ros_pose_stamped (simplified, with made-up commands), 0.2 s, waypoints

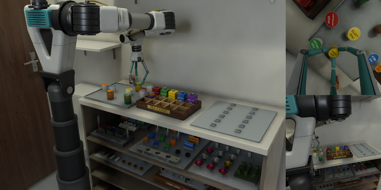R 576 -33 61, 0 0 -100, -26 97 0, 35, tips 0 -23 199, 21 12 200, -21 12 200. Base. Camera -755 -974 604, 77 53 -36, 55 -83 -4
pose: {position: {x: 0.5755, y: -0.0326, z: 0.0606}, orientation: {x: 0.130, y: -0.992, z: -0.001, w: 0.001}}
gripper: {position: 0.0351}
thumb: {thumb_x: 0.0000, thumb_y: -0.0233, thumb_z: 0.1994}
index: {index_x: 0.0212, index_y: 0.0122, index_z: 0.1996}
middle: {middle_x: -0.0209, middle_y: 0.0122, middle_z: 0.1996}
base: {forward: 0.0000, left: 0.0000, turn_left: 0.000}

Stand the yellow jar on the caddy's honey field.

pose: {position: {x: 0.5755, y: -0.0328, z: 0.0606}, orientation: {x: 0.126, y: -0.992, z: 0.003, w: 0.001}}
gripper: {position: 0.0201}
thumb: {thumb_x: 0.0000, thumb_y: -0.0109, thumb_z: 0.1957}
index: {index_x: 0.0045, index_y: 0.0024, index_z: 0.1940}
middle: {middle_x: -0.0034, middle_y: 0.0024, middle_z: 0.1940}
base: {forward: 0.0000, left: 0.0005, turn_left: 0.000}
